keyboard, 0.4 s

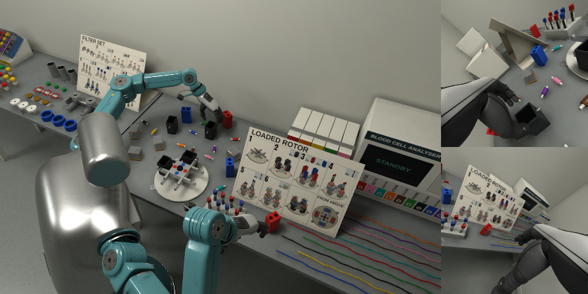R 54 781 383, 0 100 0, 89 0 46, 96, tips 15 -12 123, 21 106 124, 4 106 125. L -44 986 1071, 1 100 -1, -90 1 44, 51, tips 15 -14 124, 21 -79 126, 4 -80 126. Base. Camera 1092, 0 74 68, 100 0 0

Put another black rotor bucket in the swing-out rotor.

L> f35 j1 x4 thumb 0 -3 0 index 0 3 0 middle 0 5 0
